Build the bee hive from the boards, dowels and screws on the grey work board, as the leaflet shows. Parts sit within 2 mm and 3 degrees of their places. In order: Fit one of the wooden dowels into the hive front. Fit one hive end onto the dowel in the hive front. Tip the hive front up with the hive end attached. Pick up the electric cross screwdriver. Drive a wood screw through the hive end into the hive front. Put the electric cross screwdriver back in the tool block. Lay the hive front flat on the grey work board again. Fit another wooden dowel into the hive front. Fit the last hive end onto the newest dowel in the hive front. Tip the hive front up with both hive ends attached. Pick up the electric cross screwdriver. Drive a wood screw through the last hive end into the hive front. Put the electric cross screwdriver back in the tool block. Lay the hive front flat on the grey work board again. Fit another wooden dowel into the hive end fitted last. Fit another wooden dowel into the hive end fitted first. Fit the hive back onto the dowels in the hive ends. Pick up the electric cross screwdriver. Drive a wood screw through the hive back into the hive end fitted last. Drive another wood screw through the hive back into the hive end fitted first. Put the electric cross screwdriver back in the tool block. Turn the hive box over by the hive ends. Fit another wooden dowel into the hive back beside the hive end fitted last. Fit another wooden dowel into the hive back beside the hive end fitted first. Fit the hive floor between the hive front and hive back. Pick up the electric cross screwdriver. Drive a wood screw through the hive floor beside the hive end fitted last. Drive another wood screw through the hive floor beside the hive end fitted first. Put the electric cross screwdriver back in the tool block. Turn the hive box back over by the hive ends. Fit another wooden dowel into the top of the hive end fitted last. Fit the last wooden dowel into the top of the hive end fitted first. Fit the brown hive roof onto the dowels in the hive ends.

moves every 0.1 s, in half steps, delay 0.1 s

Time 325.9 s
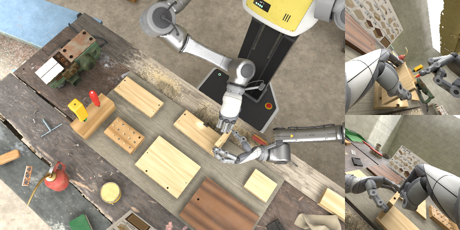C566 R554772353496594466463467413000t523548587i519551634m506548581r489543571e489704425 L553787348423491564564499577089t510501634i524395637m507397636r489397631e677744349

Lt500501500i500501500m500499500r500499500
Lt499505500i501500500m500494500r500494500
Lt499509499i501496499m500492500r500492500
Lt499507499i501493498
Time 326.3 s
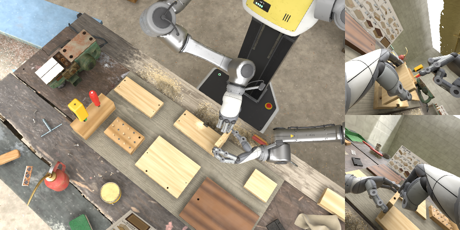C566 R554772353496594466463467413000t523548587i519551634m506548581r489543571e489704425 L553787348423491564564499577097t509506634i525394637m507391636r488391631e677744349

hold
hold
Li500497499
R499512504 L509500495
R499534504 L524506485500500498500t500499501
